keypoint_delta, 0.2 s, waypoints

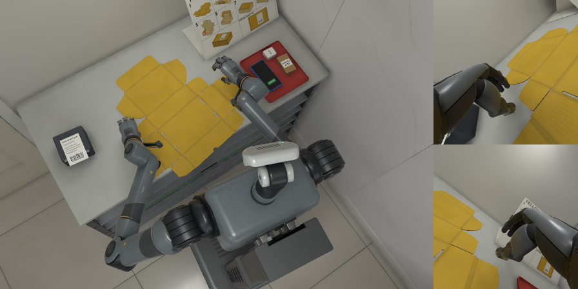R 68 1452 820, -32 87 38, -54 -50 68, 38, tips 17 19 124, 26 74 125, 6 74 125, -15 75 121. L -279 1509 581, -11 97 23, 39 26 -88, 38, tips 17 -20 124, 26 -74 125, 6 -74 125, -15 -75 121. Base. Camera 1572, 3 94 33, 100 -4 0

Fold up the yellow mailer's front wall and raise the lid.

R476543521478488524485481509t500501500i500497500m500499500r500498500 L500501501498499504501501496t500499500i500502500m500501500r500503500 B500500500
